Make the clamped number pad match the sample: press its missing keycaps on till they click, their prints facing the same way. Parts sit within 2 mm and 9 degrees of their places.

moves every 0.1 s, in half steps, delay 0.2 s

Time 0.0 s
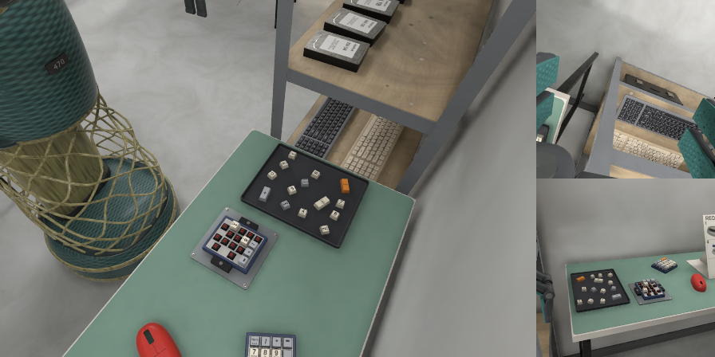C554 R473603451500600500540500592112e440533337

hold
R498488496500504500500
R497472488500510503500
R488474466500516503500
R480494440502522504500
R474514418502526504500
R472528407502526504500
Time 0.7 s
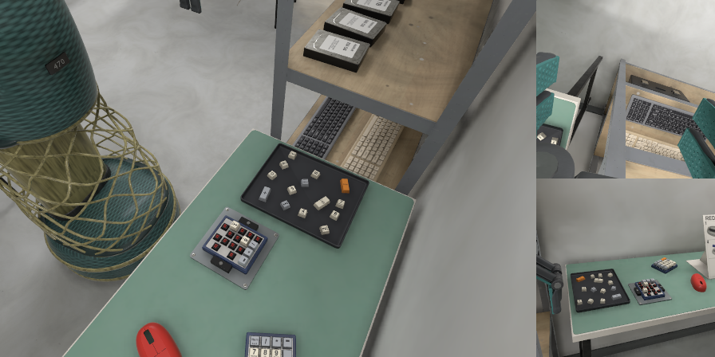C554 R471599446499600500549500587112e437531333

R476534402504526505500
R485534399504526505500
R495532396502526504500
R505528396502526504500
R512526397502526504500
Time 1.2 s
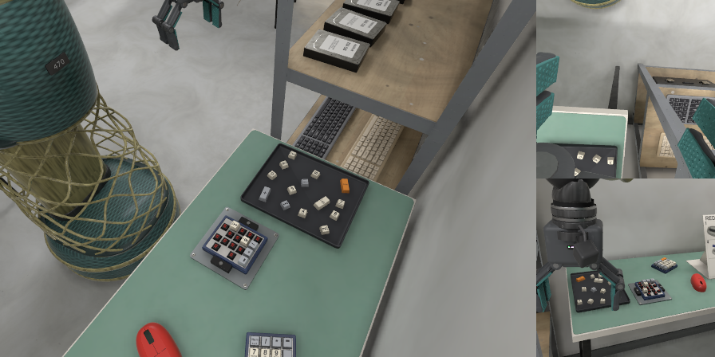C554 R465607420496600505569499573112e425535309

R516526398502526504500
R522524400502526504500
R528522399503526502500
R531520398503526502500
R532520399503526502500
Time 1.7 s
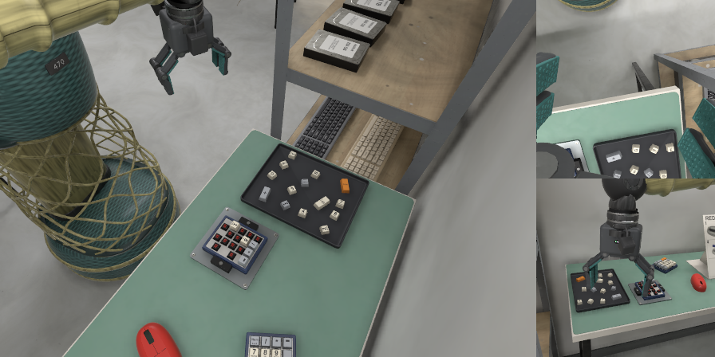C554 R470615391494599509585500553112e410543287

R534520401503528502500
R534520401502528501500
R534520401503526500500
R533520402504526501500
R534522401504526501500
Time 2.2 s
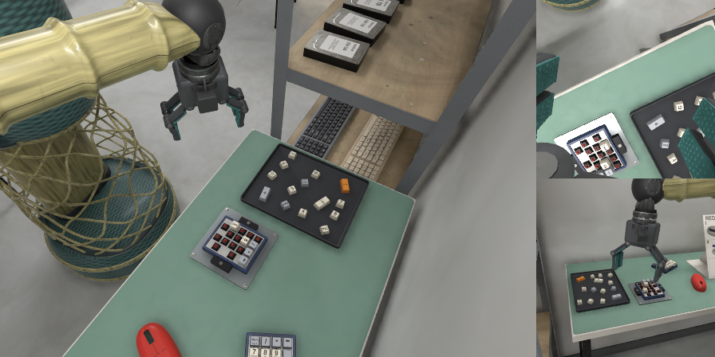C554 R479621363495599515596500529112e396551273

R534522401503526500500
R534520401503526500500
R532520399503526500500
R534520401503526500500
R534520401503526500500
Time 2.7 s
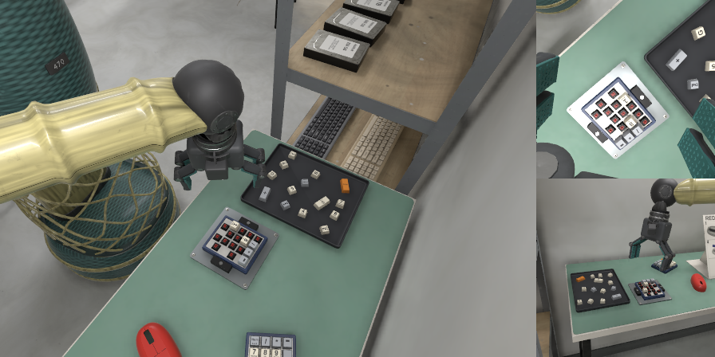C554 R488626335499598521600500504112e386558265

R534520401503526500500e482528484
R534518401502528497500
R534520401502528497500
R534518401504526498500
R534518401504526498500
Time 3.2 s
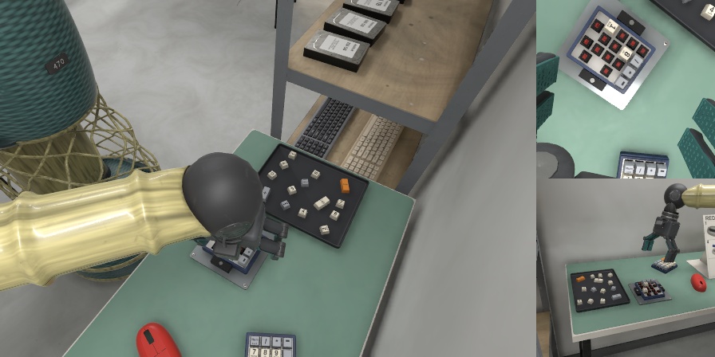C554 R498632306505597524598500478112e380565261

R535516399502528497500
R532512407502528497500
R529512414502526497500
R523514432502522497500
R516516455500518497500
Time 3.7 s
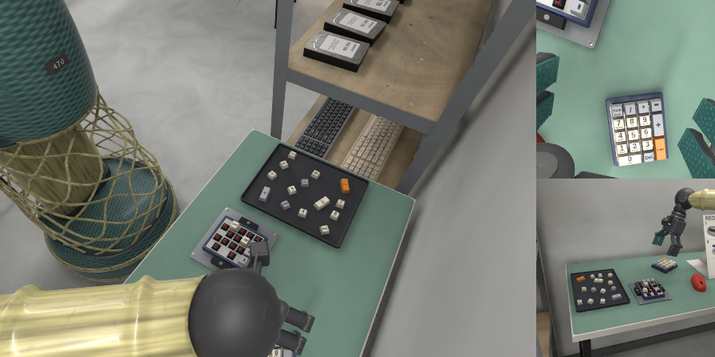C554 R507637279513596527589501454112e380570259

R510514477500512497500
R505506494
hold
hold
hold
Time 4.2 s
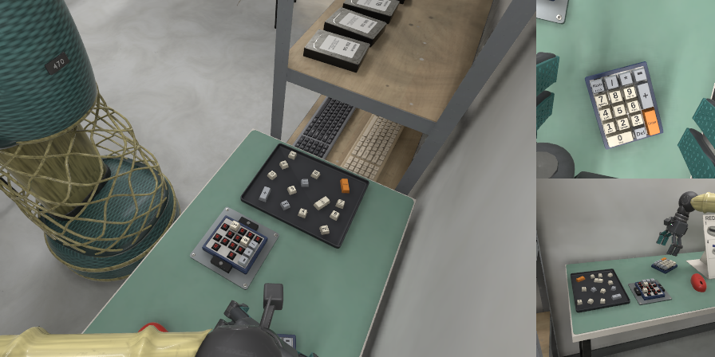C554 R510640270517595526583500444112e381573259

hold
hold
R500496503
hold
R500498503
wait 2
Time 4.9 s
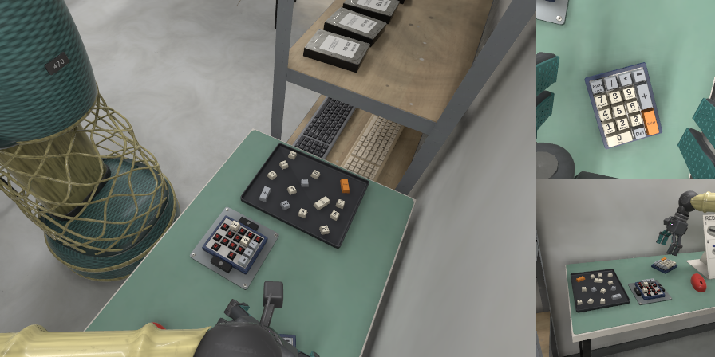C554 R510640270517595526583500445112e381573259

R502480507
R502464517
R506460542
R513468567
R518476586
R520480597
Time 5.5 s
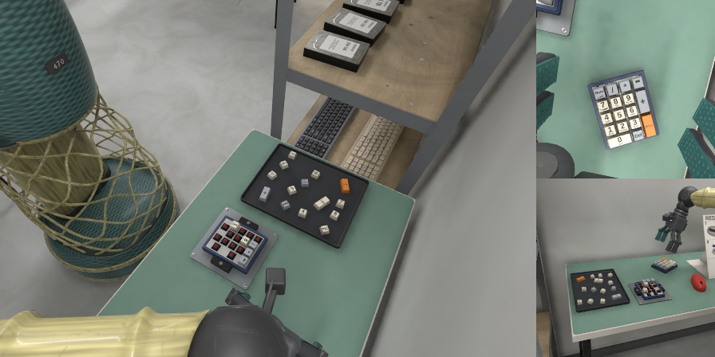C554 R510634275517595526583500444112e381570260

R520476600
R520470600
R520468597
R518468596
R518466596
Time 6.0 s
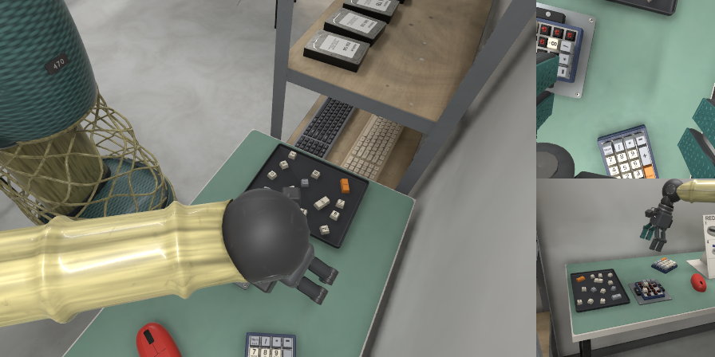C554 R516627300517595525583500444112e388564265

R520464597
R520464597
R520464594
R518464593
R517464595
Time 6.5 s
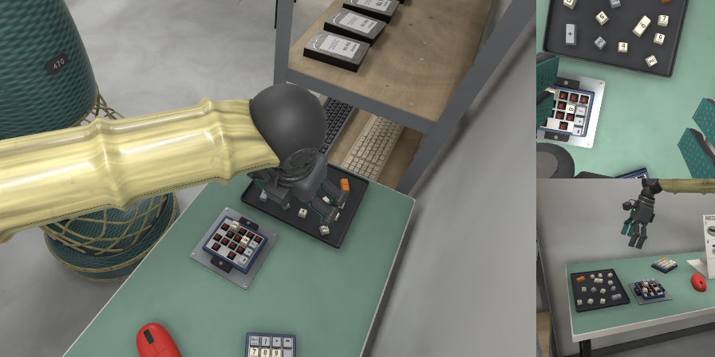C554 R521618327517595525583500444112e398556273

R518462596
R520460594
R517462585
R515468574500500500500
R511482558
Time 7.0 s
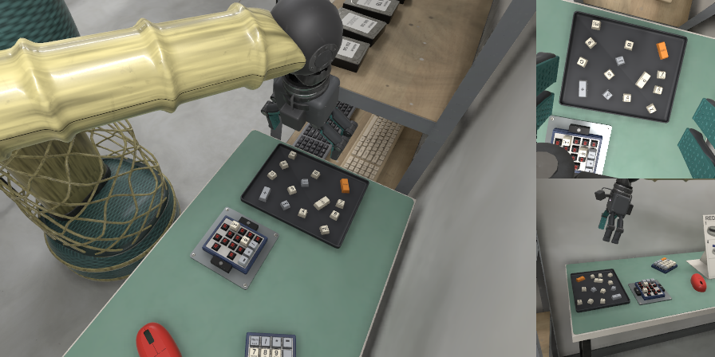C554 R526608353517595526583500445112e409548284

R507496540
R503500520
hold
hold
hold
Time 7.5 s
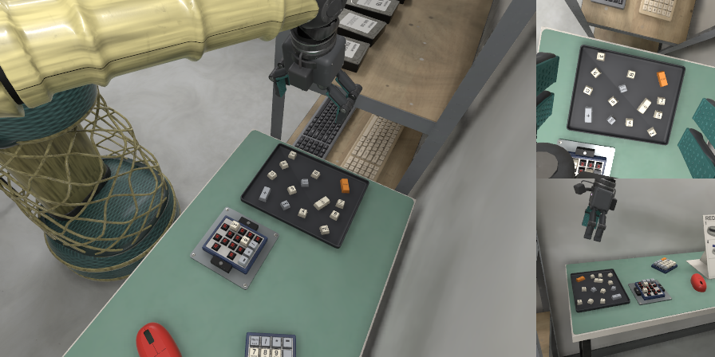C554 R529604366517595525583500445112e416544291

R506512489498502503460
R512526477495506504460
R514544471492512507460
R513560470490516507460
R514574471490516507460
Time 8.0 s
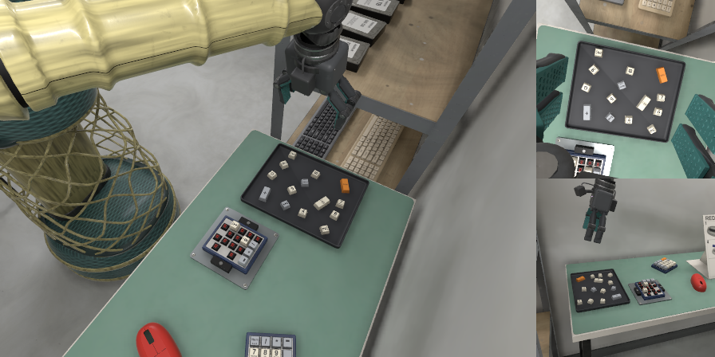C554 R530606364516596523582500443092e417545292

R513582470488516509460
R513584470488516509463
R514584471490516507500
R513586472490516510500
R512584474490514510500
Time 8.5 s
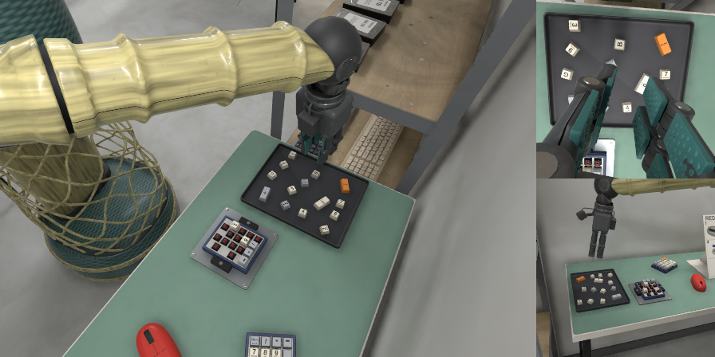C554 R534627355511599512572501431024e422550295

R511578476490514510500
R508570479491516508500
R506554485492514507500
R506538489494508505500
R504518495496504502500
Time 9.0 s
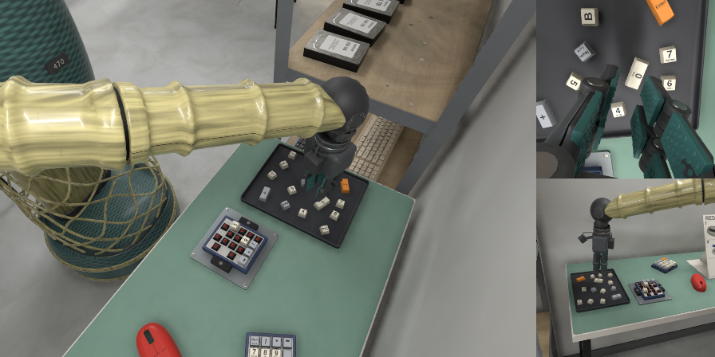C554 R537649348502600503561501421023e431559300

hold
hold
hold
R498512499
R497524498500498500500
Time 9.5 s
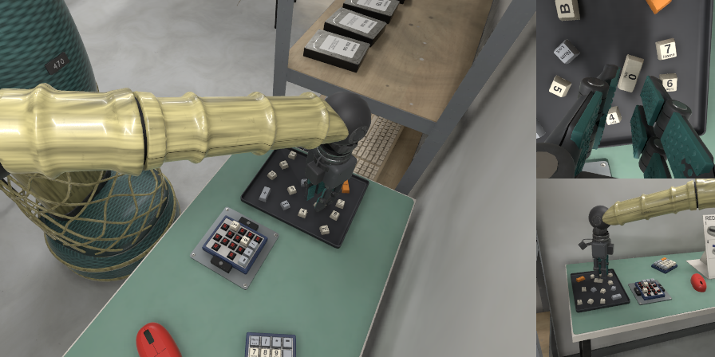C554 R538654346500600500558500418023e433561302

R498526499
R500516500
R500508500
R500506500
hold
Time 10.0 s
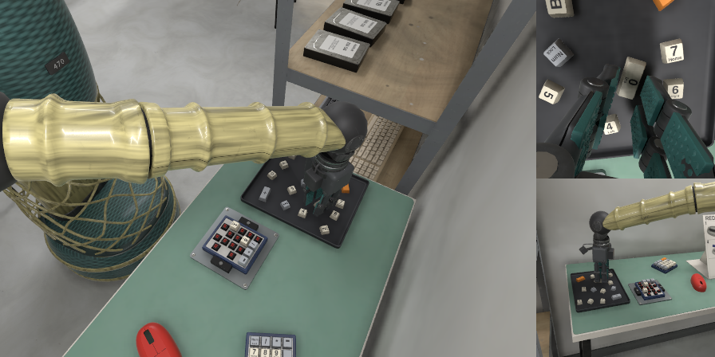C554 R538659346500600500559500419023e433563302

hold
R499500502500500500476
hold
hold
hold
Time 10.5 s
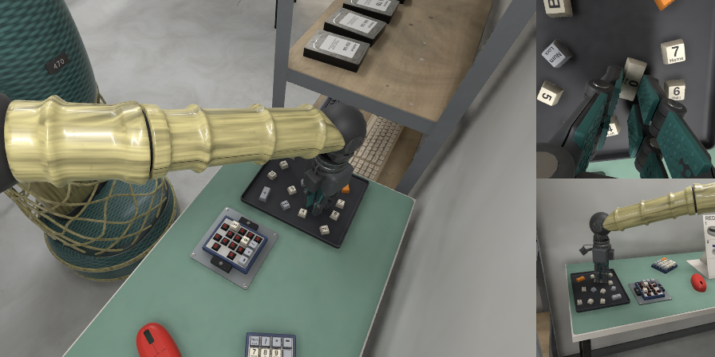C554 R538660346500600500559500419014e434564302

R500498500
R500492500
R500484500
R500470500
R500462500
R500474500
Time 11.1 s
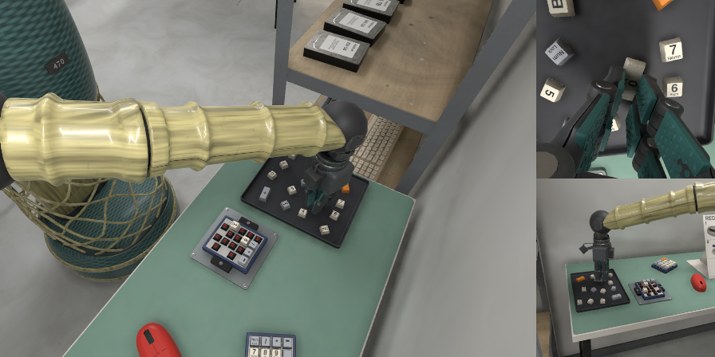C554 R538658346500600500559500419014e433563302

hold
R502502501
hold
R497496500
R487484498500496500500
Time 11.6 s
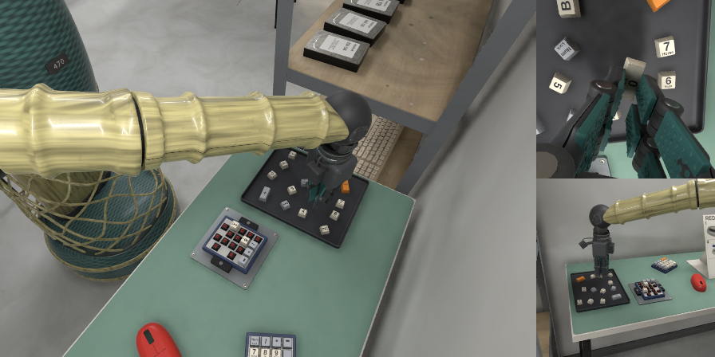C554 R538653346500600500559500419014e432560302

R476470492501492498500
R458456486501488498500
R443450480500484500500
R426452475499482502500
R414460471500482503500
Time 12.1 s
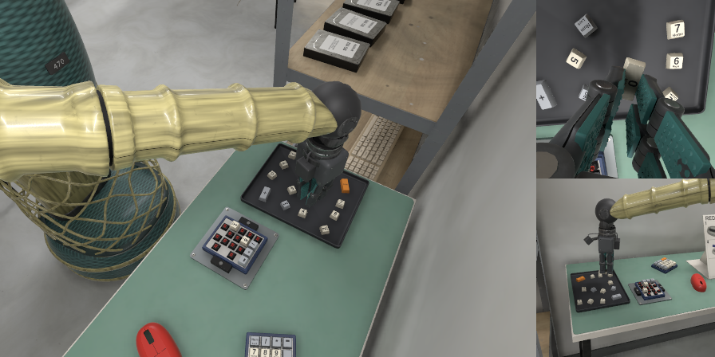C554 R531646343501600500564499423014e427556297

R407470468500482503500
R402480467500480503500
R402488467502480501500
R404496468502482501500
R411508469500482503500
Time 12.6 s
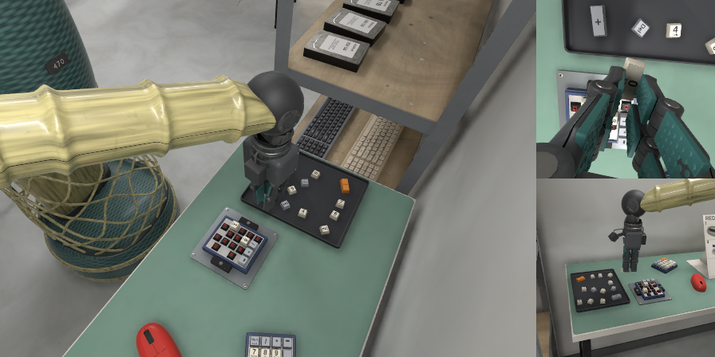C554 R506638335501600500577499436014e407548282

R422518474500482503500
R444526481500486503500
R464526488500490503500
R484516495
hold
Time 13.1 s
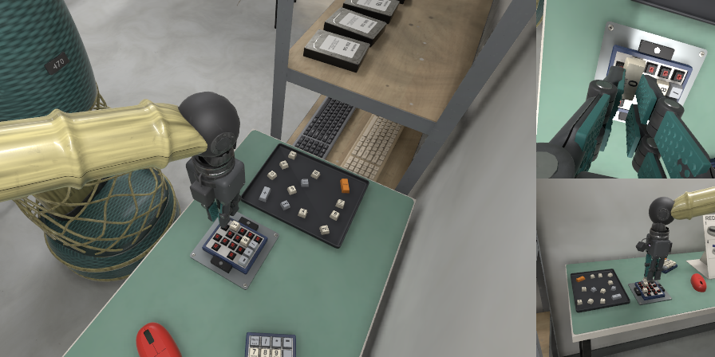C554 R486641328501600501586500449014e388549269

R499500502
hold
hold
hold
R500520500498498499500
R498542499
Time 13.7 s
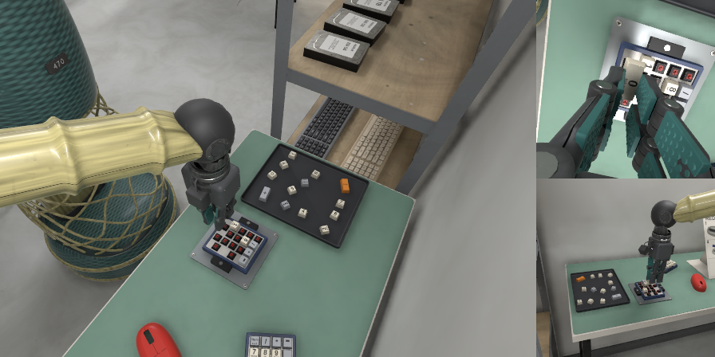C554 R485643328500600501587500450014e386550268

R498546499
R500536500
R499524502
R499516502
R500510500
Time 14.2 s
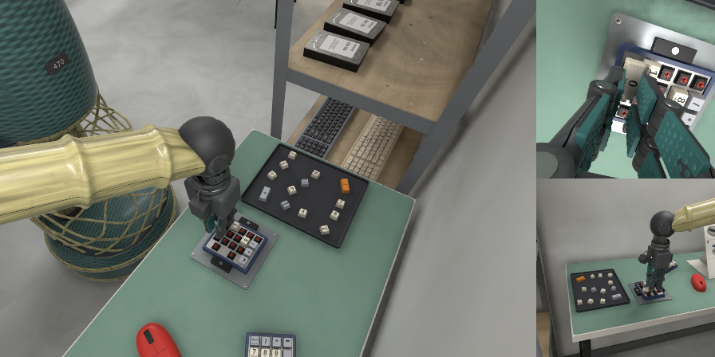C554 R485652327500600500587500451014e388554268

R500506500
R500504500
R500502500499500502510
R500500500499500502508
hold
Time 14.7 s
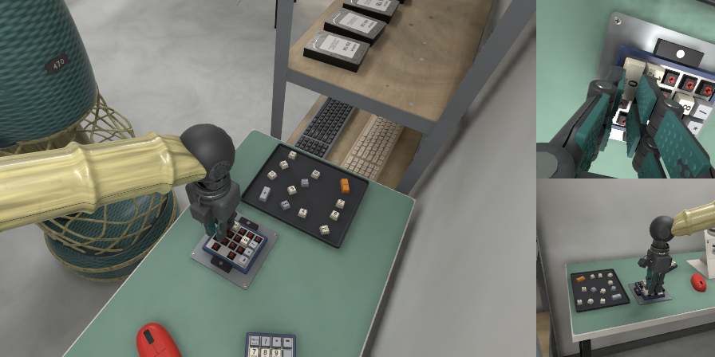C554 R485655327501600500587500451014e389555268

hold
hold
R500494500
R502488504
R506488515
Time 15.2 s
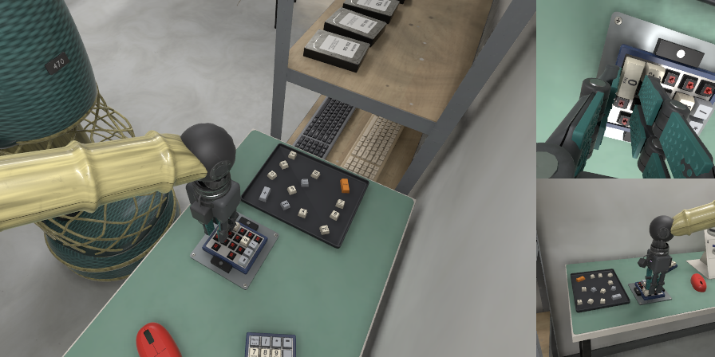C554 R485654327500600500587500451022e389555268

R512492524
R511498518
hold
hold
R500498500500500500486
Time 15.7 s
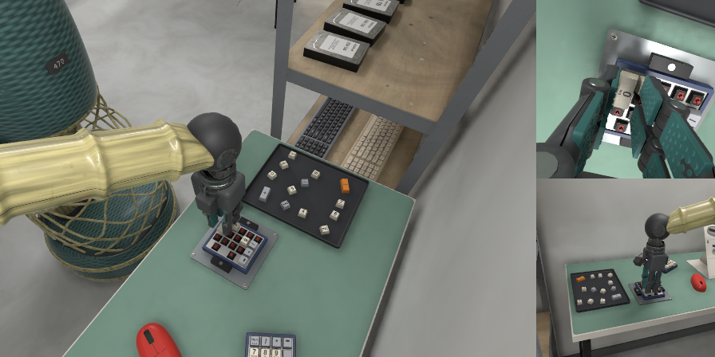C554 R487653331500600500587500451022e392553270

hold
hold
R499500502
hold
R500506500
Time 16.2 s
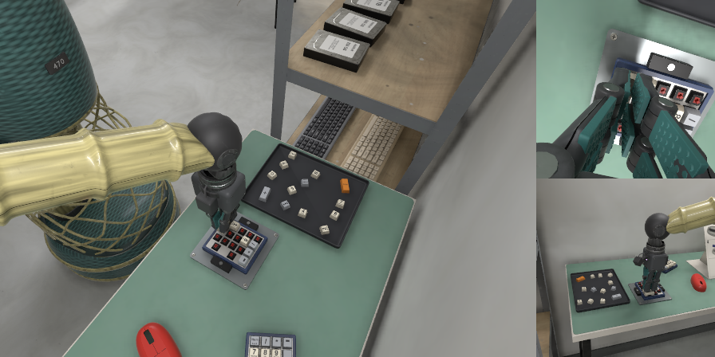C554 R487652331500600500587500451006e392553270

R500512500
R500516500
R499516502
R499518502
R499524502500500500500
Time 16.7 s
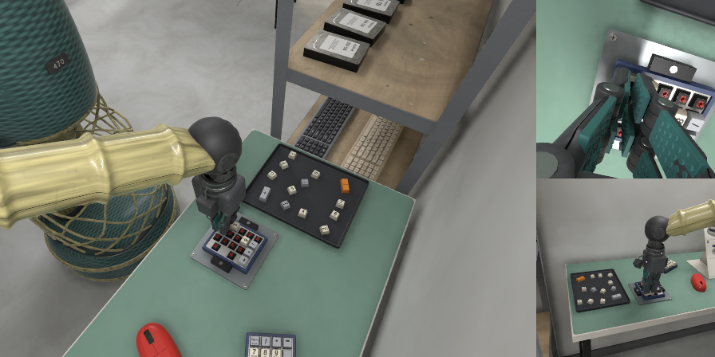C554 R487655331500600500587500451005e393554270

hold
R500520500
R500506500e500510497
R500490500502500501518
R499470502500500500500
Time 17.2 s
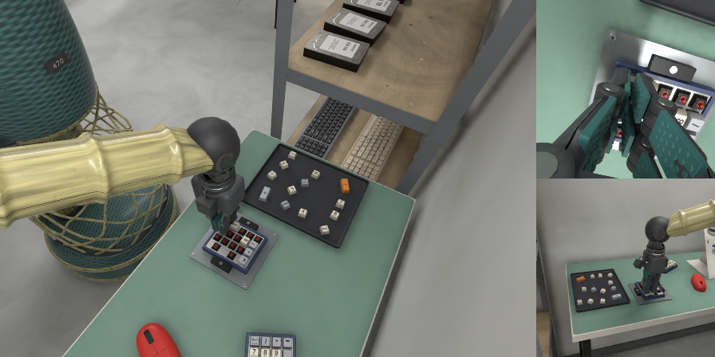C554 R487655331501600499587499451005e393554270

R499456502
R500470503
hold
hold
hold
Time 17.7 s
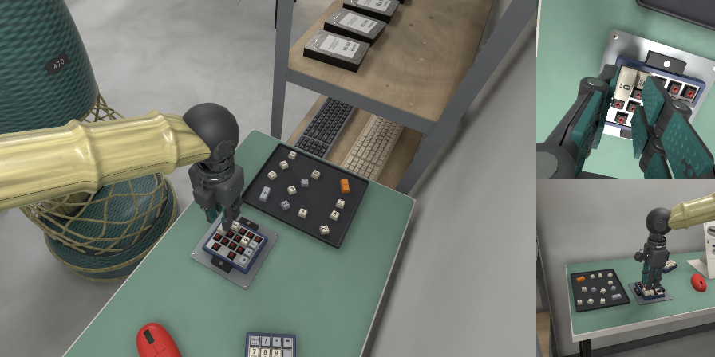C554 R486648331501600500587499451024e391552270

R499498502
hold
hold
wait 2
R509486512502498501500
R520474523500496503500
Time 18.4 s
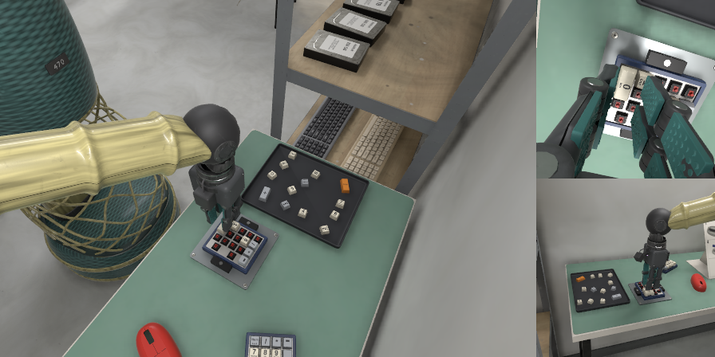C554 R486648331501600500587499451024e391552270

R534474538499494502500
R546482552500492500500
R556500562500490500500
R560518567500490500500
R556532562500490500500
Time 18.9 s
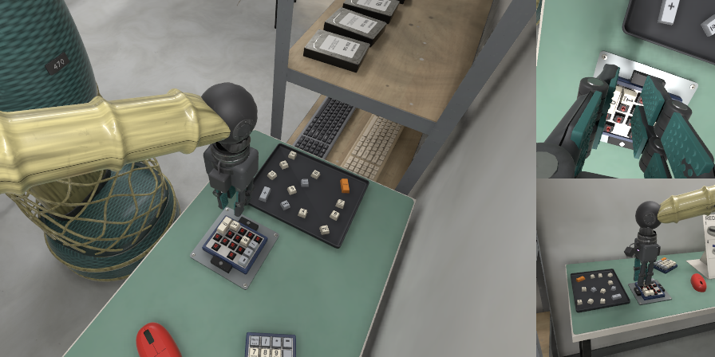C554 R494643338500600500589500455024e399550275

R546540552501490498500
R532538534500492497500
R518532519500494497500
R507518510
hold
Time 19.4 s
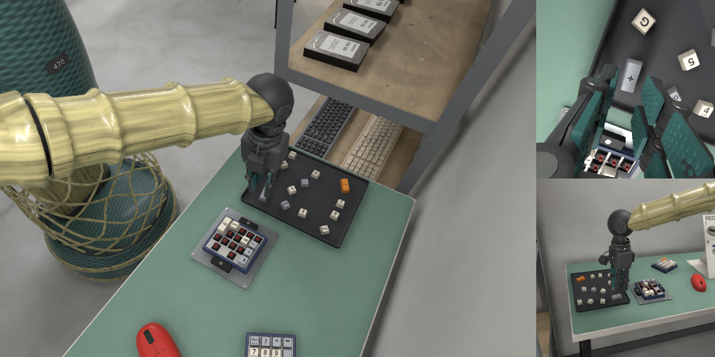C554 R507652353499600500593501463024e416554287

hold
hold
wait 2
R498500499
hold
hold
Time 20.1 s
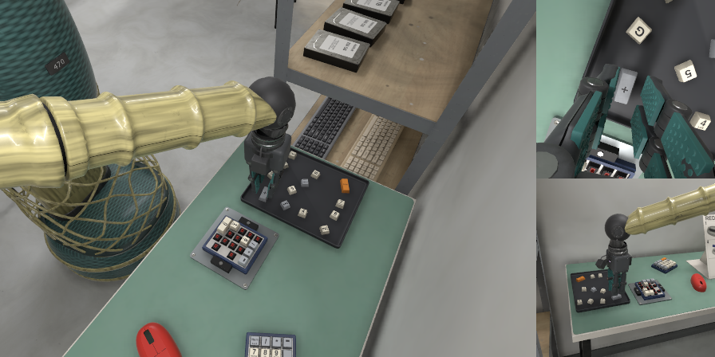C554 R508654354500600500593500464024e417555288

R500500500
hold
R500502500
R500514500
R500524500500502500500
R500524500
R500516500
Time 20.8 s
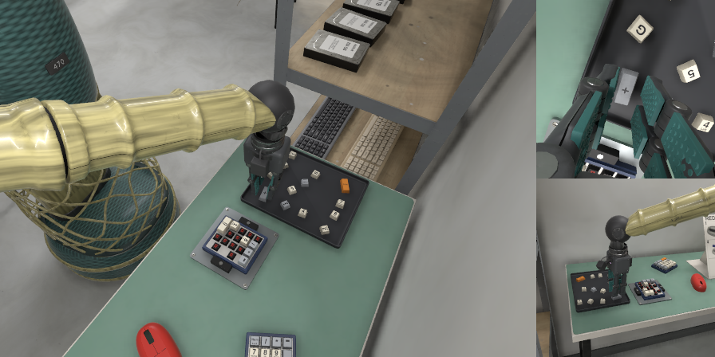C554 R508656354500600500593500464024e418556287

R499510502
R499506502
hold
R500502500
R502500501500500500476
